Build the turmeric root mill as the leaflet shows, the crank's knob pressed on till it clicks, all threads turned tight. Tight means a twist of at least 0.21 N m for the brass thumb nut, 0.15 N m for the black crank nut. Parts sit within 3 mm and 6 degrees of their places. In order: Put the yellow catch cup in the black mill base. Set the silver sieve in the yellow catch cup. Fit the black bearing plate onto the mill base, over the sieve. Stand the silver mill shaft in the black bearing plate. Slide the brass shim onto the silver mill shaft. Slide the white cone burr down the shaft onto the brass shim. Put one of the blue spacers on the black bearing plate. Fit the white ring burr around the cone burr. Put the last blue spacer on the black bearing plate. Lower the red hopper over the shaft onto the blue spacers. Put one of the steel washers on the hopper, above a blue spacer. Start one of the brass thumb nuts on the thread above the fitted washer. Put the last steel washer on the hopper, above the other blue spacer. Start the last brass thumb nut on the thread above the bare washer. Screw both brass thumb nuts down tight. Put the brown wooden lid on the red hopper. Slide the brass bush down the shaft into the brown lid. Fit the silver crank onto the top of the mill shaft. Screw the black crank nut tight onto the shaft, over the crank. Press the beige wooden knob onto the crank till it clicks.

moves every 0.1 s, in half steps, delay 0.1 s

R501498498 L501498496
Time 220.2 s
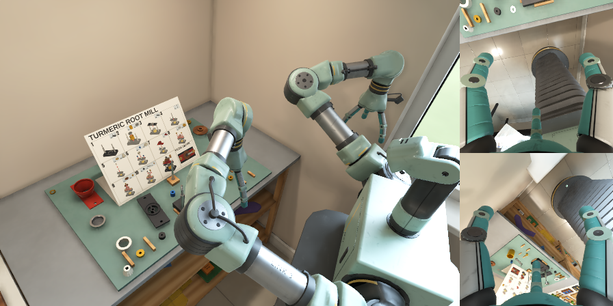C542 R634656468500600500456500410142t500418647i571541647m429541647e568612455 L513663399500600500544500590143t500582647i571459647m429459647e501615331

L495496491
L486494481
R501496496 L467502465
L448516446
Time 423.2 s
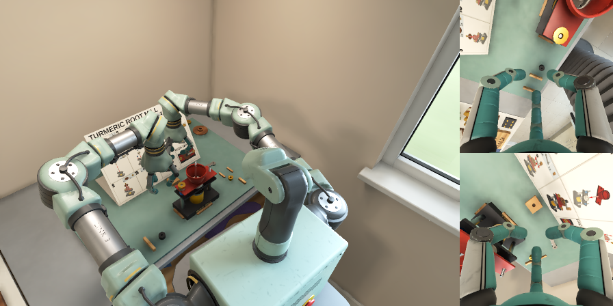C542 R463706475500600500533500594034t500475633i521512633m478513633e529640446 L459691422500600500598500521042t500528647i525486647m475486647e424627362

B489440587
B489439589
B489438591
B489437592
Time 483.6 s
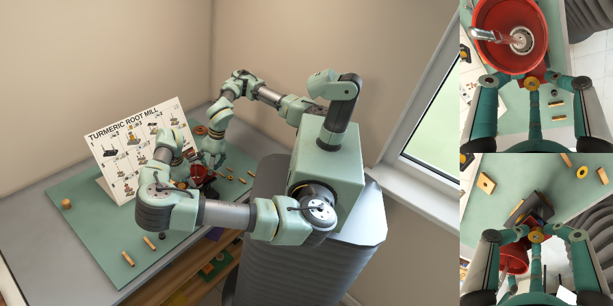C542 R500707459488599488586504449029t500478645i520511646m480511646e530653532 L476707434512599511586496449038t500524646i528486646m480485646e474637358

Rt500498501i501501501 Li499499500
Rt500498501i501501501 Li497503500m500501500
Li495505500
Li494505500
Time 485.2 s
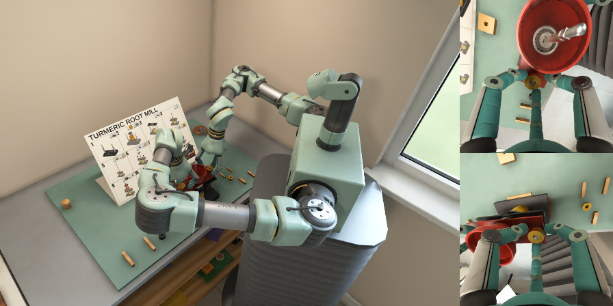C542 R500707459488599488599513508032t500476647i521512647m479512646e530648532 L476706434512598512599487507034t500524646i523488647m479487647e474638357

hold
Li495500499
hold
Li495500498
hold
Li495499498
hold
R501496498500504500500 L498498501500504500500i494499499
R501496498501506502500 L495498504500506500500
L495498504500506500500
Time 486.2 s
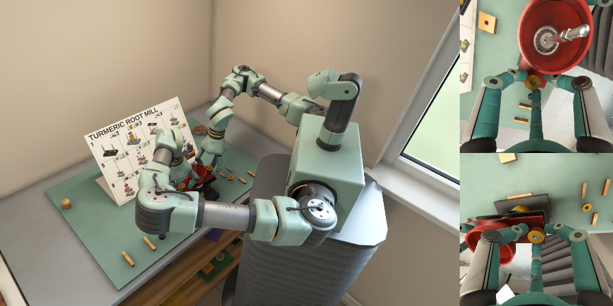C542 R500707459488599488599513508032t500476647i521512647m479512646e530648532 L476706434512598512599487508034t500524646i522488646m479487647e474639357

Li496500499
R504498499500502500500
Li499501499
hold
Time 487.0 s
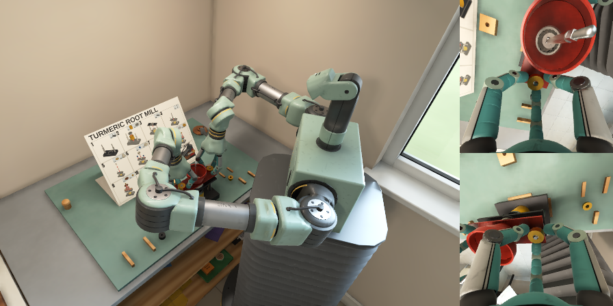C542 R500707459487598488599513505027t500479647i519511647m481511646e531648532 L475707435513598512599487505029t500522646i520488646m481489647e474639358

Rt500501500i498499499m501499500 Lt500494500m505502500
Rt500511494i484491491m514492492 Lt500499499i499501499m501501499
Rt500522487i472484480m527484482 Lt500491496i488507495m512507494
Rt500529482i465480471m533480473 L500498500t500483490i478512488m521513486
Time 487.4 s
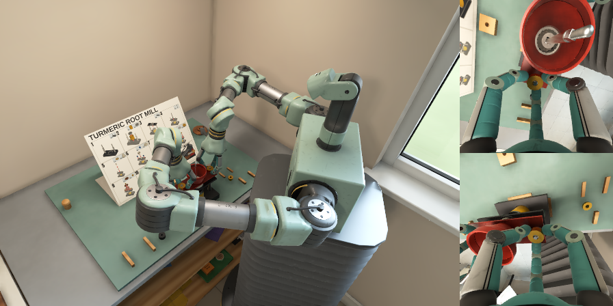C542 R500707459487599488599513505022t500481646i516510647m484510646e530648532 L475706435513598512599487505025t500519647i520489646m483490647e474638358

R501496498500502500500t500523487i472483479m526484481 L500498500500502500500t500479488i475514485m526515482
R501496498498512499500t500519490i475485483m522486485 L502498499502514501500t500478487i475513484m528516480
R501496498495526497500 L502496499505528503500t500476486i472515481m530518477
R502496499493536498500m522485485 L500496500505536505500t500474484i469516478m533519474
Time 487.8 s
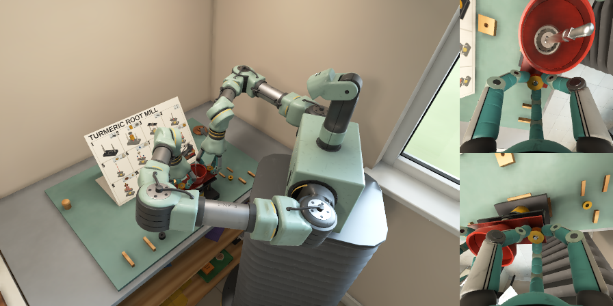C542 R500707459488599489599512501020t500482646i516509646m485510645e530649532 L475707435513599511599487501022t500517646i518490645m484491646e474638359

R502496499495540495500 L500496500505540505500t500473483i468518476m533518474
R502496499495542495500t500522488i470485480m523481483 L502496499506540507500t500475485i471518479m531515477
R502496499495542495500t500525485i467484476m525479479 L502496499508540506500m532514477
R502496501495542495500t500528483i464484473m527476476 L502496499507540504500t500474484i471521477m534513475
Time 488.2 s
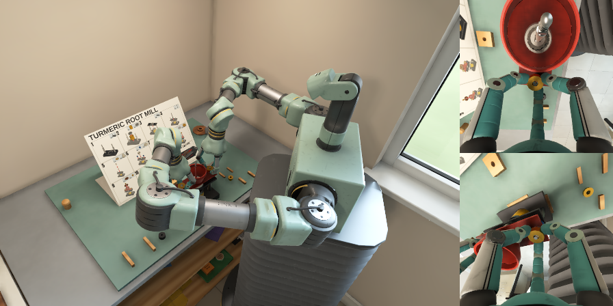C542 R500707459488599488597509477020t500482646i518507646m488513645e530651532 L475707435512599511597491477020t500516645i515488645m484496645e474638359

R502496501495540495500i463485473m525475477 L502496499505540505500t500479488i477520483m530509481
R502496501495534497500t500527483 L502496499503532503500i479521483m530507482
R501496502498524499500t500525484i467484475m525480478 L502496501503522503500t500483490i479517485m523507486
R502496501498518499500 L502496501502516501500t500481490i479519484m525507485
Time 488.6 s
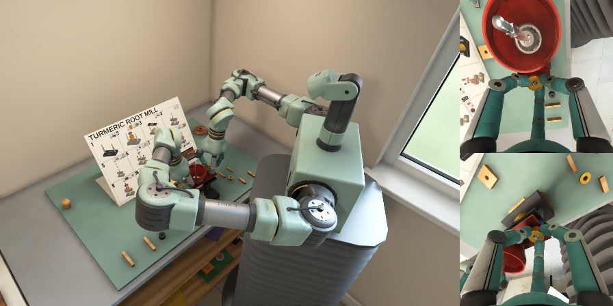C542 R500707459488599488590506457015t500484645i515505645m492512643e530653532 L475707435513599512590494456014t500513644i512487644m487500643e474637359

R502496501498516499500t500526484m523478478 L502496499502514501500t500479487i477521481m529508481
R502498501498516499500m522477478 L502496499502514501500t500476484i475524477m532508477
R502498501498514499500 L502496499501512502500
Ri464486474m521475479 L500496500501510502500i476526477m533507477
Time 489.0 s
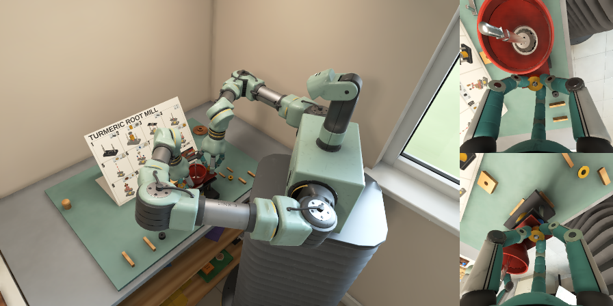C542 R500707459488599488586505449016t500484645i517504645m494513643e530654532 L475707435513598512585495448016t500514645i511485644m485501643e474637359

L500496500m534506477
R503498503
Ri463487474m521473478 Lt500475484i477528477m535504477
hold
R502498499500500500500 Li477530476m535503477
Rt500528482i462487473m521472477
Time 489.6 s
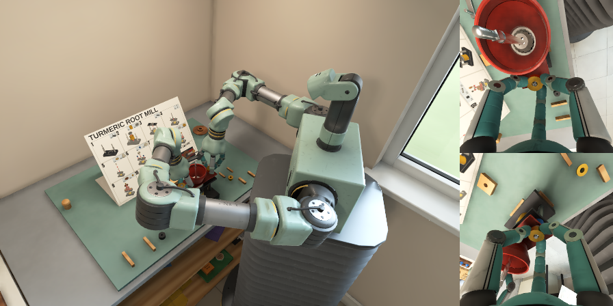C542 R500706459488599488585504447018t500482646i518505646m493514644e530654532 L475707435513598511584495446018t500515645i511484644m485502643e474637359

Li477532476m536503477
Rm520471477
R502498499500500500500 Li477533475m537502477
hold
hold
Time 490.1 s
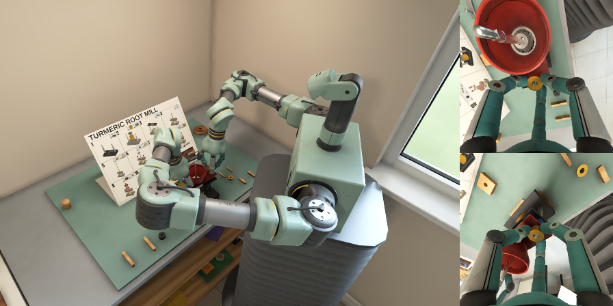C542 R500706459488599489585504448019t500481646i518505646m493514644e530654531 L475707435513599511584495446018t500515645i512484645m484502643e474637359

Rt501530482i461488473m519470477 Lt499473483i477534475m537500477
R502498499500500500500
hold
Lt499473483i478535474m537499477
Rt501530482m519469477
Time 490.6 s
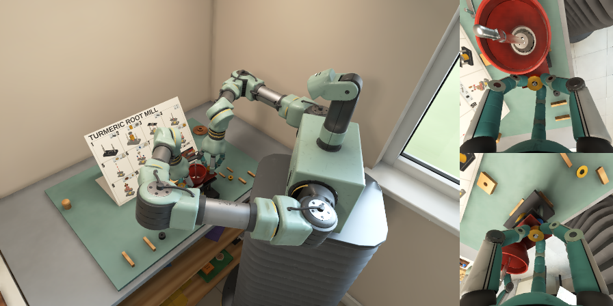C542 R500706459488599489586505449019t500481646i518505646m492513644e529653531 L475707435513599511584495446018t500515645i512484645m484501643e474637359

hold
Rt501518491i477491487m514482488 Lt499484492i483521487m523501489
Rt500502499i497499499m501498499 Lt500498499i498502499m502500499
Rt500499500i501501500m499501500 Lt500501500i501499500m499499500
Rt500498500i501501500m498501500 Lt500502500i503499500m499498500
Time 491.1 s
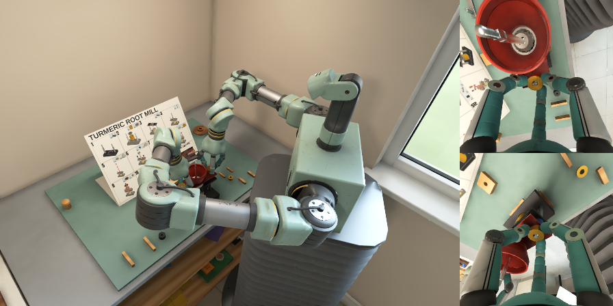C542 R500706459488599489586505449022t500479647i520505646m492515644e529653531 L475706435513599512584495446022t500517646i513483645m483502644e474637359

Rt500497500i502502500m497501500 Lt500503499i504499500m499498500
Rt500497500m497500500 Lt500503499m498497500
Rm497500500 Li501500500
Rt500500499 Lm499497500
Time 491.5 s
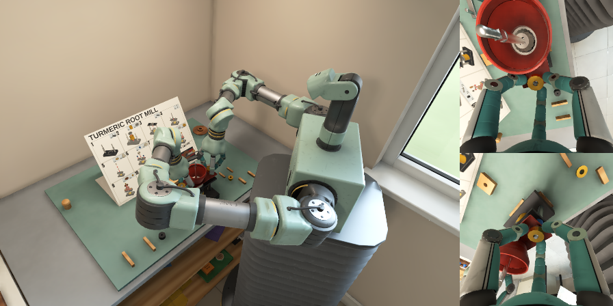C542 R500707459488599489585504448028t500476647i522507646m489516644e530653531 L475706435513599512584495446028t500521645i516482645m480500644e474637359

R502496499501498502500m499500500 L504498499500494500500m500499500
R502498501501488504500 L504498499499482498500
R502498501502472506500i500502500m496499501 L503498497497466497500
R502498501504452507500t500500501 L501498498494450493500
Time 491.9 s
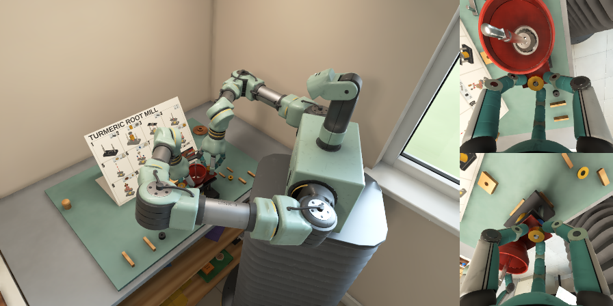C542 R500707459487599489587506451029t500476646i522507646m487516645e530653532 L475707435513598512587495451028t500521645i516482645m480498644e474637359

R502498499508438506500i500502500 L501498498492438492500
R502498499508432508500i500502500m497499501 L502498499492432492500t500502501i502503501m499495502
R501498498508438508500t500499500i499502500m496498501 L504498499492438494500i504504501m499492502
R502498499506452507500i499502500m496498501 L503498497494450493500t500502501i504504501m499492502
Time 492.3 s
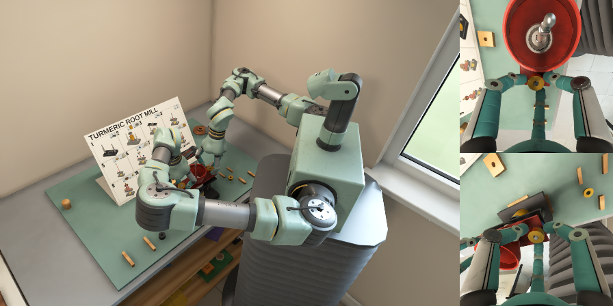C542 R500707459487598488598511486031t500476647i522510646m483514646e530651532 L475707435513598512598489486029t500522646i517484646m479496645e474638359

R502498499505468505500 L503496497495468495500m499495501
R502496499502484501500i500501500 L501498498498484499500t500501500i502501500m499497500
R501496498i500501500m499500500 Lm500498500
L502498499t500501500
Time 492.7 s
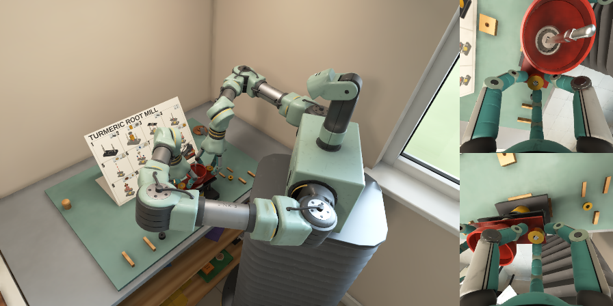C542 R500707459487598488599513505032t500475647i521511646m480513646e531649532 L475707435513599512599487505032t500524646i521487646m479489646e474638359

R503498497500500500500 L502498499500500500500
hold
hold
R502498499
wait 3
Rt500505500i496498500m503497500 Lt500496500i497503500m503502500
hold
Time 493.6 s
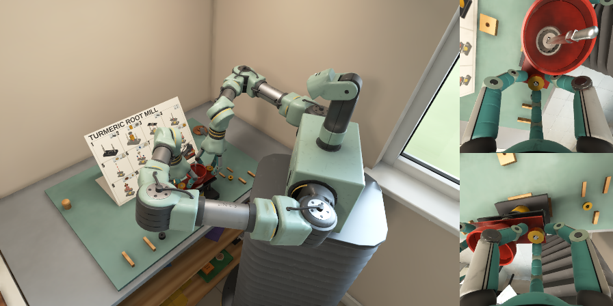C542 R500707459487598488599513505033t500475647i521512646m480513646e531649532 L475707435512599512599487505033t500524646i521487646m479488646e474638359

Rt500505500i496498500m503497500 Lt500496500i496502500m503502500
Rt500505500i496498500m504498500 Lt500496500i496502500m503502500
Rt500501500i500500499m504498500 Lt500496500i498501500m503502500
Rt500509496i489494495m510494495 Lt500498499i497502499m502501499
Rt500519490i477486486m522487486 Lt500487493i483510490m516509491
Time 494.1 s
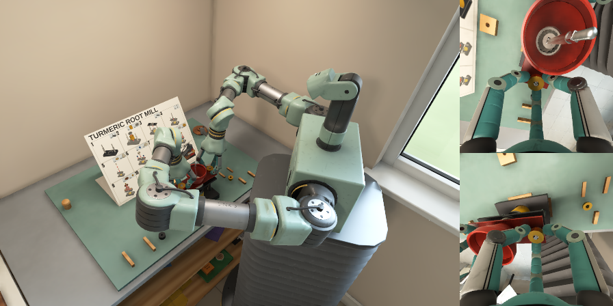C542 R500707459487598488599513505024t500480647i518510647m483510647e531649532 L475707435512599512599487505025t500520647i518490647m482490647e474638359

Rt500522488i474485483m525486483 L501498498t500479488i473515482m525514483
R501496498500504500500t500520489i475486483m524486483 L501496498500504500500t500482491i477513485m522512486
R501496498499512498500t500518490i478489486m523487485 L503496497502518501500t500484492i478511487
R503496497498522499500 L503496497505530503500t500481489i475513483m525513484
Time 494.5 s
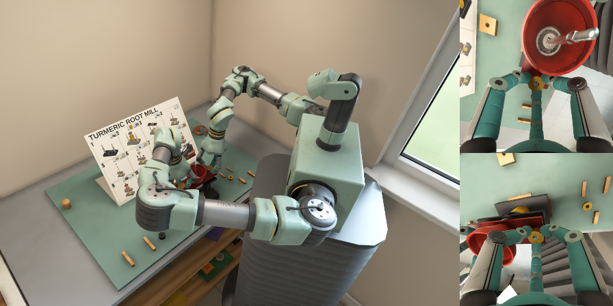C542 R500707460488599488599513504017t500484646i515507645m485509645e531649532 L475707435513599511599487504020t500518645i516492645m484492645e474638359

R503496497497528497500 L503496497505538505500t500477487i472515480m528515481
R503496497495530497500t500520489i474489484m524484483 L503496497505540505500t500475485i470518476m532516477
R501496498497528497500t500523486i470489480m526481479 L503496497506542507500t500478487i473518480m529513481
R502498499495528497500t500526484i466488477m528478476 L501496498505542505500t500475485i471521476m533513477
